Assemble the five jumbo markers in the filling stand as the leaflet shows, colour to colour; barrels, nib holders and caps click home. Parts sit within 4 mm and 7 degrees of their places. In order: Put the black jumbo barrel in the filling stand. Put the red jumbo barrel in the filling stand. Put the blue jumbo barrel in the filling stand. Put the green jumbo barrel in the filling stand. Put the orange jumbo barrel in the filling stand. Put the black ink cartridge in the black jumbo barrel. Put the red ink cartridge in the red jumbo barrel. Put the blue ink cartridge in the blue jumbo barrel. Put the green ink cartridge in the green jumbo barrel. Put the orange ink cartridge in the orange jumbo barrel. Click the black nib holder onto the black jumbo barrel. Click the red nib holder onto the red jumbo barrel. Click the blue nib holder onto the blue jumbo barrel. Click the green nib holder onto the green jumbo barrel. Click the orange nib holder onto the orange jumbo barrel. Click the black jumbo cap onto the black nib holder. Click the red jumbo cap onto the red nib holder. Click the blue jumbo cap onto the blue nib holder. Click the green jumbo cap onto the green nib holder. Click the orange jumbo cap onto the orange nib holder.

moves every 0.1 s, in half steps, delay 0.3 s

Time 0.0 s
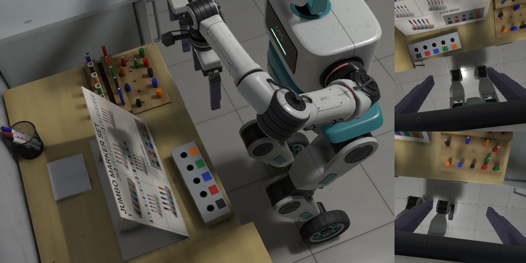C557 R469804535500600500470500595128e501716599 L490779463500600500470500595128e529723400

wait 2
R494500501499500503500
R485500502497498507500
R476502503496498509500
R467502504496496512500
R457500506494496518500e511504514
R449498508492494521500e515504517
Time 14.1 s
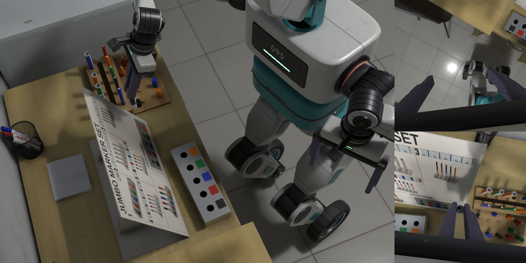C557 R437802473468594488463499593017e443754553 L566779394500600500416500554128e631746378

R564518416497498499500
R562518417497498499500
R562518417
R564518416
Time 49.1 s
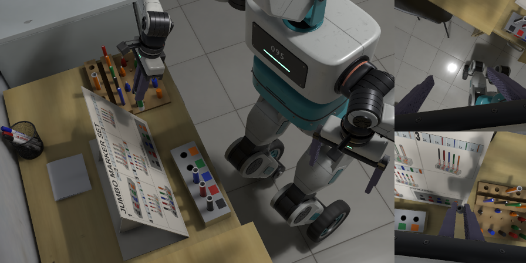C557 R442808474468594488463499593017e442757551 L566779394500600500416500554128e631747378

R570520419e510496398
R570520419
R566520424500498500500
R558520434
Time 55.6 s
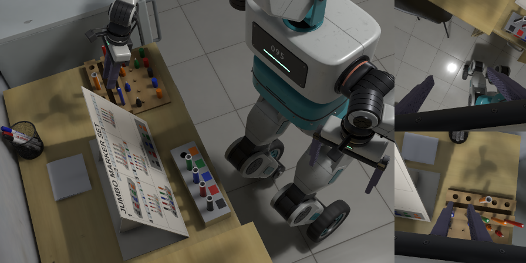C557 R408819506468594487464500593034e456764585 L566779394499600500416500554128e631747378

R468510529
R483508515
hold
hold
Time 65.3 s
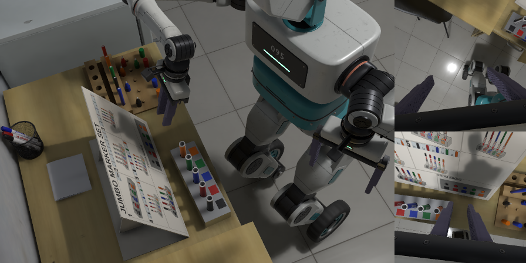C557 R453813466477597489461502592034e441758543 L566779394499600500416499554128e631747378

R435508573505502490500
R436510575505502490500
R437510574507502489500
R439510573507504489500
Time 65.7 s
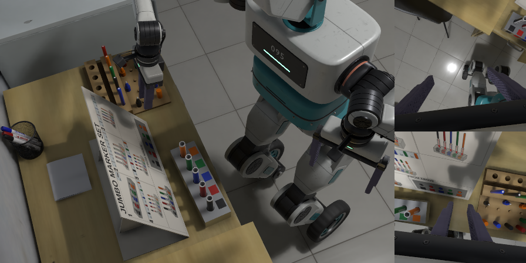C557 R439815483486599493462502593034e445761563 L566779394499600500416499554128e631747378

R441510569508504486500
R445508567508502486500
R448508560506502491500
R456510551
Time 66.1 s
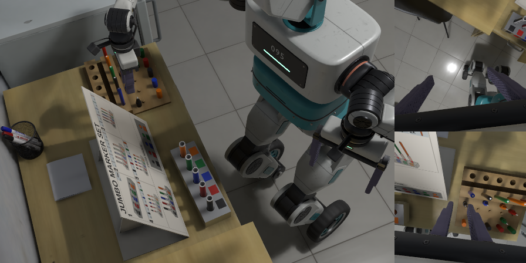C557 R425818500496600497464501593034e449763573 L566779394499600500416499554128e631747378

R469512533
R483510518
R493504507
hold
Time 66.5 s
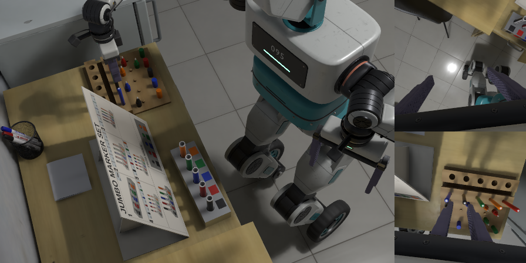C557 R416820511501600500465500594034e451764576 L566779394500600500416500554128e631747378

hold
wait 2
R502508499
R502516499e502496503 Le500500500
R502524499
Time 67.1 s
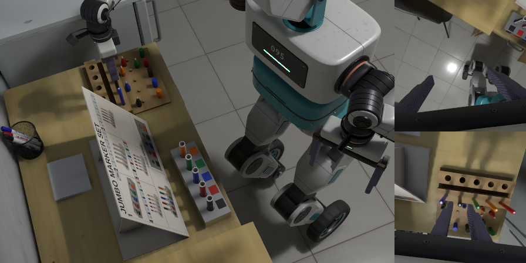C557 R415820512500600500465500594034e451764577 L566779394500600500416500554128e631747378

R502528499
R500526500500498500500
R500518500
hold
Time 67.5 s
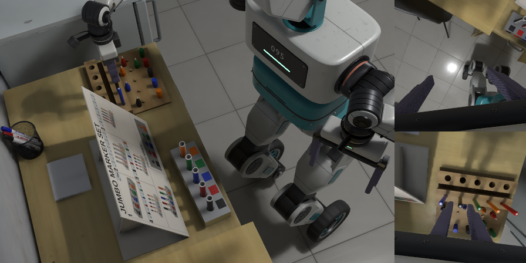C557 R415824512500600500465500594034e451764577 L566779394500600500416500554128e631747378

hold
R500500500500500500475
hold
hold
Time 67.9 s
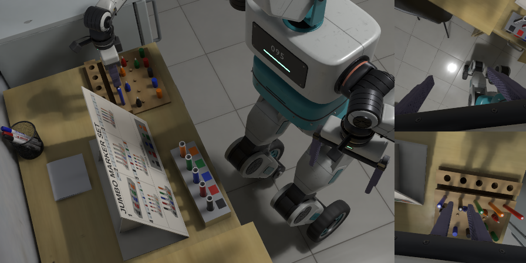C557 R415828512500600500464500593034e451765577 L566779394500600500416500554128e631747378

hold
hold
hold
hold
hold
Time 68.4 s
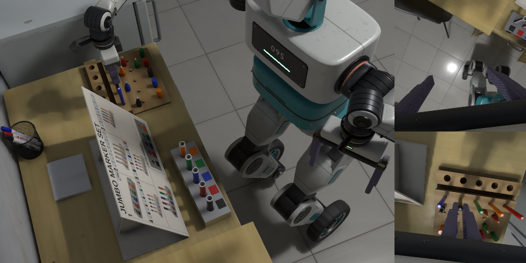C557 R415828512500600500464500593011e451765577 L566779394500600500416500554128e631747378

R500488500
R500472500
R502446499
R501422497
R506408491
R513402483
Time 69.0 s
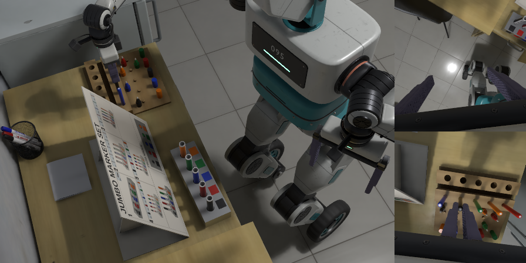C557 R415825512500600500464500593011e451764577 L566779394500600500416500554128e631747378

R523412465
R536428447e483468457
R549454430e485460453
R556478419e485464446
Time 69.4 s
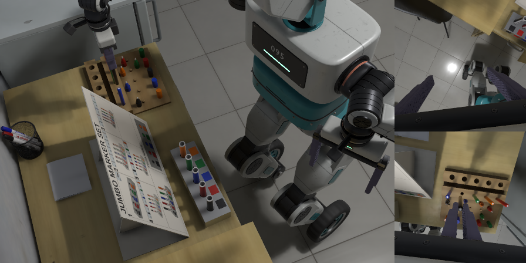C557 R417805509500600500464500593011e450760574 L566779394500600500416500554128e631747378

R560492414500498500500e488464442
R561498413e489468441
R561502416e490478434
R560504414499498498500
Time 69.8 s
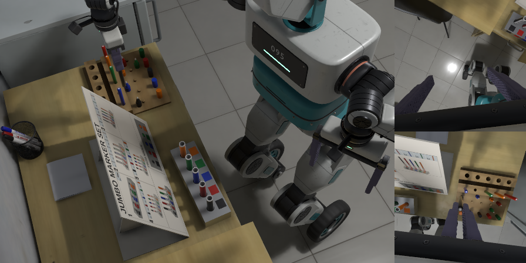C557 R427794495500600500464499593011e446752562 L566779394500600500416500554128e631747378

R560504414
R560504414497498499500
R561504416
R562504415e511482418
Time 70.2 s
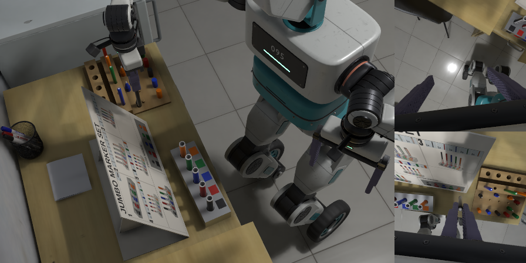C557 R442794473500600501463499593011e443746543 L566779394500600500416500554128e631747378

R561504413
R560502414500498500500
R561504416
R561504416497498499500
